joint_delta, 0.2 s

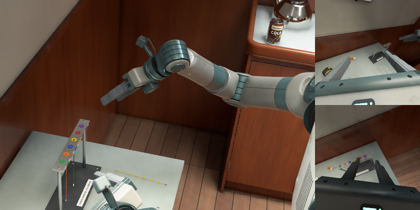R joints 37 47 -21 126 -144 100 68, 646 -371 322, 67 -9 -74, -41 -87 -27, 56. L joints 37 30 -18 137 -128 86 37, 590 114 398, 64 -59 -49, -49 -80 33, 128. Torso joints 866. Camera 329 855 1215, 12 -80 -58, -98 -20 8

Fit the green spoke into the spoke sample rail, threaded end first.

R590447406408494555612493 L501500501500502500500500
